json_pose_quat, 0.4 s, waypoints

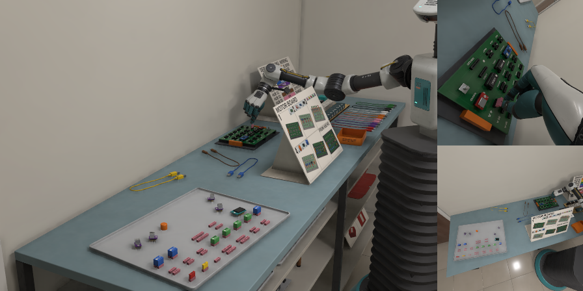R 492 -641 64, 23 -14 -96, 70 71 7, 0, tips 15 39 125, 16 53 126, 6 43 74, -10 40 66, -21 39 60. Base. Camera 1346 1554 722, -28 -91 -31, -95 30 0
{"arm": {"position": [0.492, -0.641, 0.064], "rotation": [0.136, 0.378, 0.915, -0.019], "gripper": 0.000, "thumb": [0.015, 0.039, 0.125], "index": [0.016, 0.053, 0.126], "middle": [0.006, 0.043, 0.074], "ring": [-0.010, 0.040, 0.066], "little": [-0.021, 0.039, 0.060]}, "base": [0.000, 0.000, 0.000]}

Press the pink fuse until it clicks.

{"arm": {"position": [0.492, -0.641, 0.055], "rotation": [0.136, 0.378, 0.915, -0.020], "thumb": [0.015, 0.048, 0.122], "index": [0.017, 0.044, 0.123], "middle": [0.006, 0.043, 0.072], "ring": [-0.010, 0.040, 0.063], "little": [-0.020, 0.039, 0.057]}}
